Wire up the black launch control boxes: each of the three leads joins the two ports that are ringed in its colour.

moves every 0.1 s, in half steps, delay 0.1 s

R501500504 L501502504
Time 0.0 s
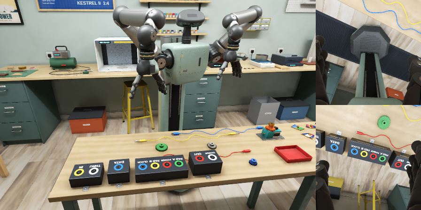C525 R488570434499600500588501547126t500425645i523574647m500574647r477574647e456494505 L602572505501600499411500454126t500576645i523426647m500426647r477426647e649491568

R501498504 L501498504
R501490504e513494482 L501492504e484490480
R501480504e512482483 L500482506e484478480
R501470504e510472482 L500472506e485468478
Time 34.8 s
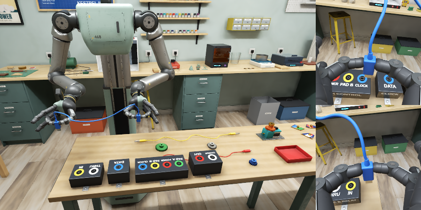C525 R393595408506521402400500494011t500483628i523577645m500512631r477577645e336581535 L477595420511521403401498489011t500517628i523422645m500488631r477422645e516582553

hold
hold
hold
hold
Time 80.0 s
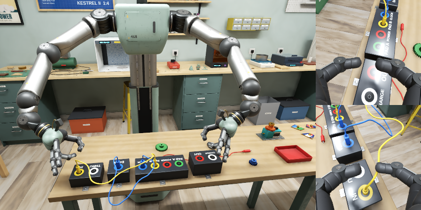C525 R421616388582552478480491402019t500480629i523602629m500518630r477602629e367533477 L550614402423560477472501596019t500519629i523401632m500482630r477398629e589528492

R522486512506484533500 L529492531509510469500
R524488516507486534500 L523494536507508469500
R523490525506488536500e562458450 L521496540507508469500
R525490529504488537500 L519496540508506468500
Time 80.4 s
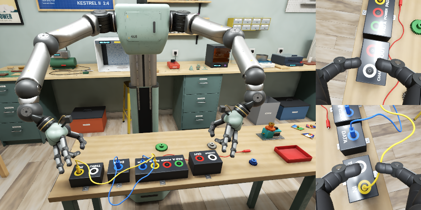C525 R425614388569572491495493400019t500480629i523602629m500518630r477602629e372522469 L558612406438577486479501598019t500519629i523401632m500482630r477398629e592517490

R519494535503490535500 L516494540505504468500
R521494537502492537500 L513496543504504466500
R520494544500494538500 L510496543504504466500
R521492549497494538500 L507494543501504466500
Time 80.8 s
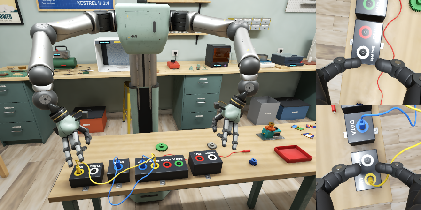C525 R429612394548588497504495400019t500480629i523602629m500518630r477602629e373512466 L563611413458590491483502599019t500519629i523401632m500482630r477398629e596509493

R520494553496496537500 L506496544500502467500
R521492557493496537500 L504496545500500467500
R521492560493494537500 L504496545498500466500
R518492557492494535500e560486468 L503494541498502469500
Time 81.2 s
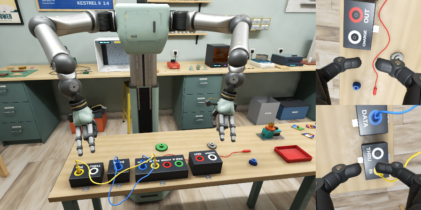C525 R433610404522597495509493401019t500480629i523602629m500518630r477602629e375505464 L565610422482598491486506599019t500519629i523401632m500482630r477398629e599503495

R513496546492498527500e558490471 L500498533499502476500e470494468
R507498534495498518500 L499498523499500484500e471496467
R504500519 L500498511499500493500
R500502508500500503500 L500502508500500497500
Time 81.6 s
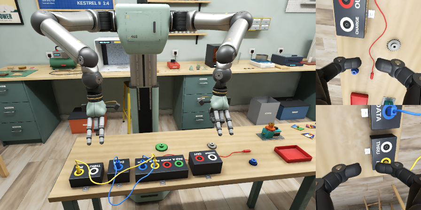C525 R436608413502599490513489401019t500480629i523602629m500518630r477602629e380501461 L566608428500599489488510599019t500519629i523401632m500482630r477398629e599500495

hold
L498500504
hold
hold
B500504500
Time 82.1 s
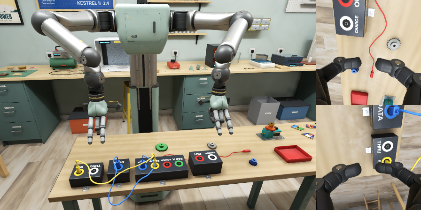C525 R436609414501599490513490401019t500480629i523602629m500518630r477602629e381501461 L566608428501599489488511599019t500519629i523401632m500482630r477398629e599500495

B500513500
B500526499
B500539499
R511498506 B499548500
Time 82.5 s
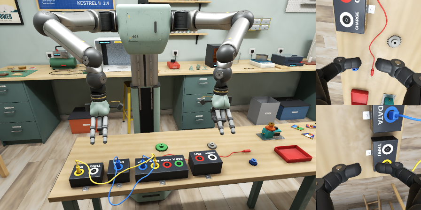C525 R440609414502599490513490401019t500480629i523602629m500518630r477602629e386501462 L569608428501599490488511599019t500519629i523401632m500482630r477398629e604500496

B499555500
B499559499
B500561498
B500557499
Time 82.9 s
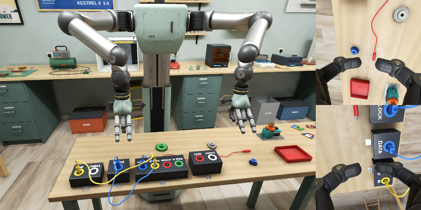C525 R465608418501599490513490401019t500480629i523602629m500518630r477602629e409501465 L594609432501599489488511599019t500519629i523401632m500482630r477398629e628500499

B500552499
B499544499
B499535500
B500523500
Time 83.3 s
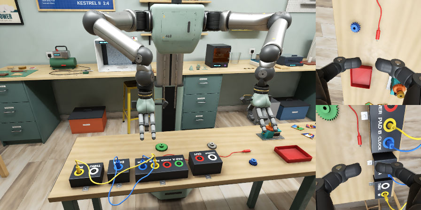C525 R487609420500599490513490401019t500480629i523602629m500518630r477602629e431501468 L617609434500599490488510599019t500519629i523401632m500482630r477398629e650500501

hold
hold
hold
hold
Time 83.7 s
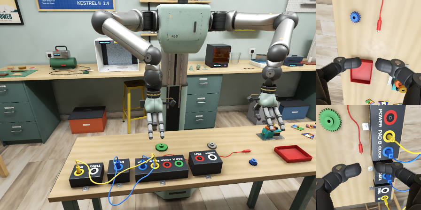C525 R493608421501599490513490401019t500480629i523602629m500518630r477602629e437501469 L623609435500599489488511599019t500519629i523401632m500482630r477398629e656500501

hold
hold
hold
hold
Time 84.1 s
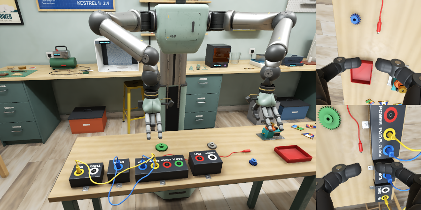C525 R492609421501599490513490401019t500480629i523602629m500518630r477602629e437501468 L622608434501599489489511599019t500519629i523401632m500482630r477398629e656500501

hold
hold
R491510514 L491508514501500501500
R486520526504502502500 L488520528504500504500
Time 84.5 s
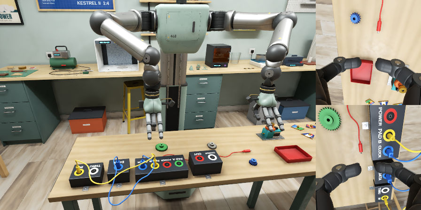C525 R492609421501599490513490401019t500480629i523602629m500518630r477602629e437501468 L622608434501599489489511599019t500519629i523401632m500482630r477398629e656500501

R475534543513502502500 L480536546511498503500
R466544557520502503500 L471546560520500501500
R461548564524500502500 L465546565525500501500
R460548568525498501500 L464546570525500501500
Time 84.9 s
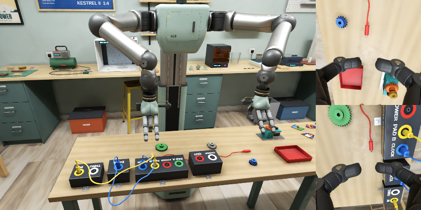C525 R488615429499600498512498401019t500480629i523602629m500518630r477602629e435504470 L618615443499600498488502599019t500519629i523401632m500482630r477398629e655504500

R463550565523498501500e519530494 L468550565523500501500e452536457
R468554560518498502500 L473554561520500501500
R480548540513498502500 L485548542511500500500
R491536520 L492536521
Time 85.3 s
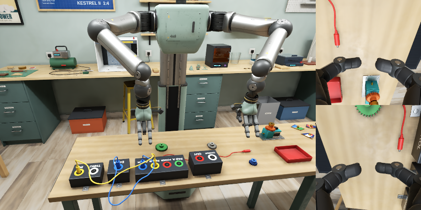C525 R480626443498599515513515402019t500480629i523602629m500518630r477602629e433510471 L611626457498599515488485598019t500519629i523401632m500482630r477398629e650510496

R497520508 L500522508
hold
hold
hold
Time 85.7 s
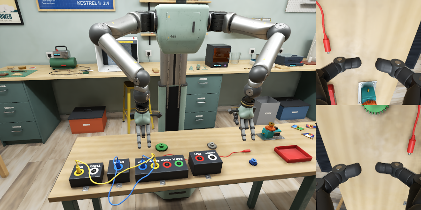C525 R479631445498599517513517402019t500480629i523602629m500518630r477602629e434513471 L610631459498599517488483598019t500519629i523401632m500482630r477398629e649513496

L498500504501500499500
hold
R500500506
L501500504
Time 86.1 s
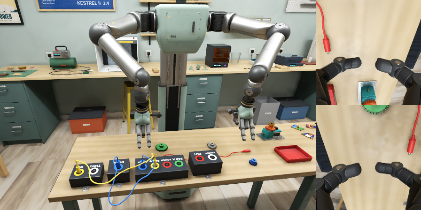C525 R479631445498599517513517402019t500480629i523602629m500518630r477602629e434513471 L610631459498599517488483598019t500519629i523401632m500482630r477398629e648513495

hold
hold
hold
R497518503500502500500 L508518506
R494538503 L517536506500502500500
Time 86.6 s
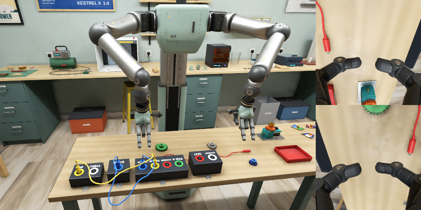C525 R479631445498599517513517402019t500480629i523602629m500518630r477602629e433513471 L610631459498599517488483598019t500519629i523401632m500482630r477398629e648513495

R493556504500504500500 L524554505
R493564501 L527564502
R494564500 L521564502e457544477
R496556498 L510556502
